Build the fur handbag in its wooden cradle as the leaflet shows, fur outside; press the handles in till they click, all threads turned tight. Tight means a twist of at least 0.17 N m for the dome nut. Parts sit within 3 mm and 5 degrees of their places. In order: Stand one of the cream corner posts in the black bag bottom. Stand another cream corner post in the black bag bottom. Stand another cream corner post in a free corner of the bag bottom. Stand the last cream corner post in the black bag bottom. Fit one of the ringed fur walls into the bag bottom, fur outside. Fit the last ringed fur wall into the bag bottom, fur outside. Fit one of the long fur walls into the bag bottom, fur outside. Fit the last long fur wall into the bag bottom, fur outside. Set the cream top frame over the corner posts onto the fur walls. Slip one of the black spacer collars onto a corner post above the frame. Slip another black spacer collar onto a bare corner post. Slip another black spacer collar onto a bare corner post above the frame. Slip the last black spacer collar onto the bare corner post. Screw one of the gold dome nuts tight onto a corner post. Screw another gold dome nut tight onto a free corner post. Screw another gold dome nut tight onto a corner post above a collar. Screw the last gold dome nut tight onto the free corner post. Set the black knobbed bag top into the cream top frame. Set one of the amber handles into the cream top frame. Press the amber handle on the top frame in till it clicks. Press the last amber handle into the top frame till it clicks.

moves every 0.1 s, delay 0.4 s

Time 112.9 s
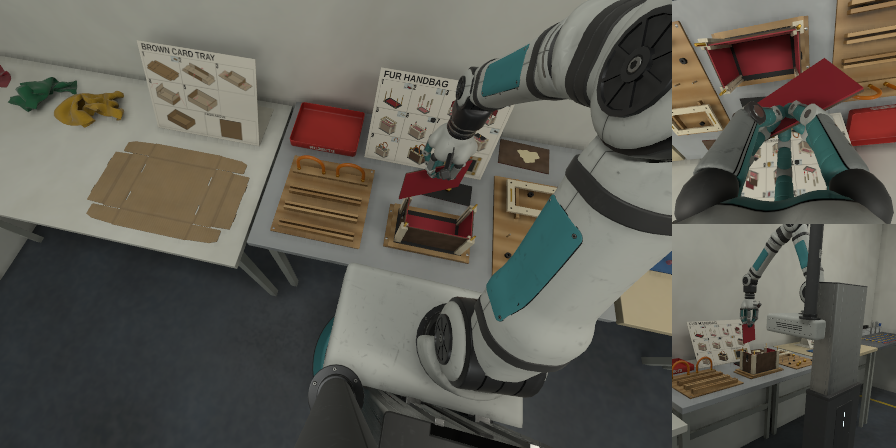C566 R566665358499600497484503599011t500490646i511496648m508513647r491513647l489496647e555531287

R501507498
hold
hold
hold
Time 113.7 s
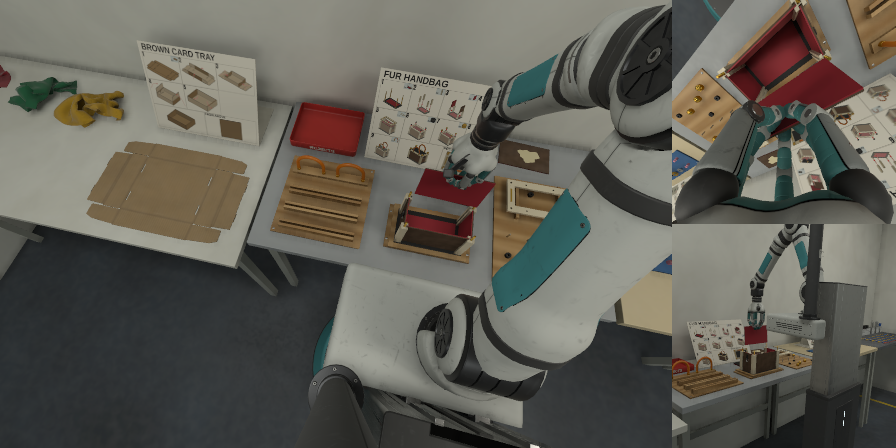C566 R577670354500600497525503597012t500490645i511496648m508513647r491513647l489496647e559532289

R498509497507499498500
R498513497508498497500
R499514497507498498500l503505497
R500511498
R501508499
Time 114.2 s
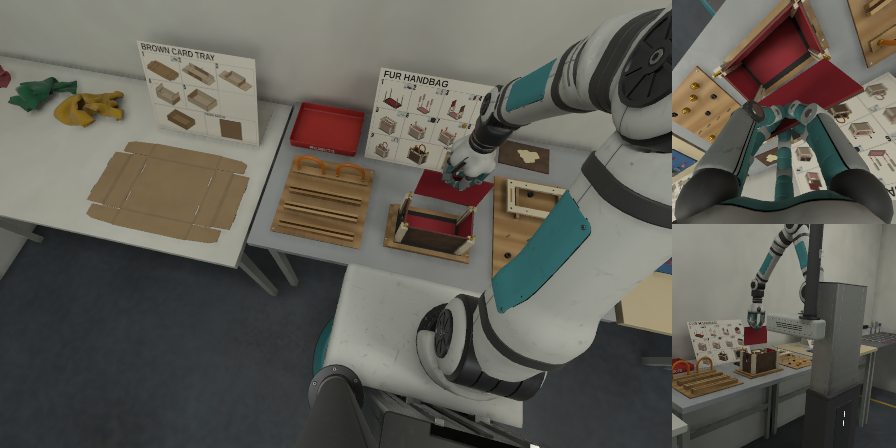C566 R576671355501600502524498597012t500490645i511496648m508513647r491513647l489496647e559532288

R501506499
R501505499
R500505498
R500503498
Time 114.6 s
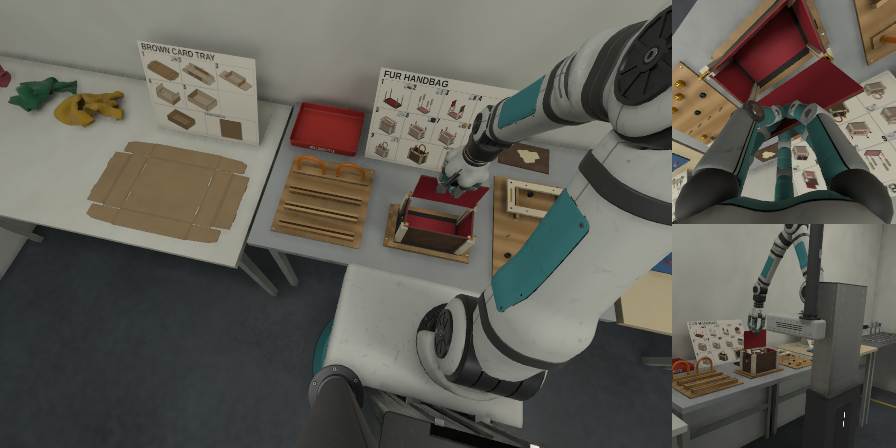C566 R576677354503600509522491597012t500490645i511496648m508513647r491513647l489496647e559533290

R501501498
hold
hold
R500499499
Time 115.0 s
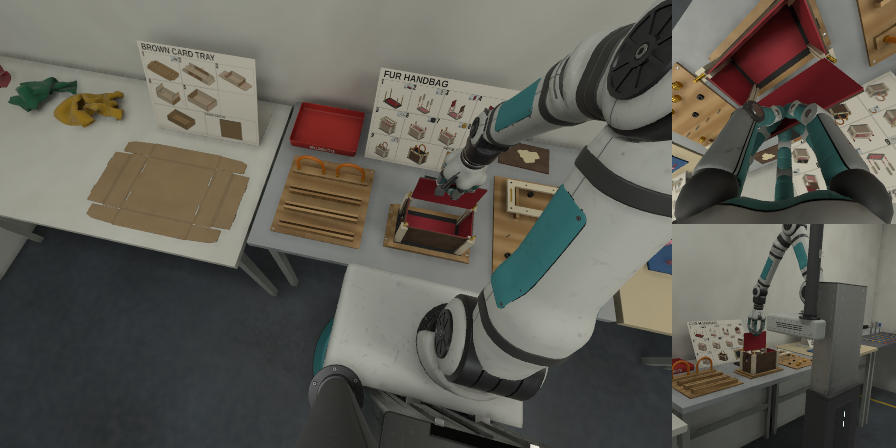C566 R576680354503600509522491597012t500490645i511497648m508514647r491513647l489496647e559534292

hold
R500500499
R500502499501500499500
R500507498t500502498
R501515497
R501521498
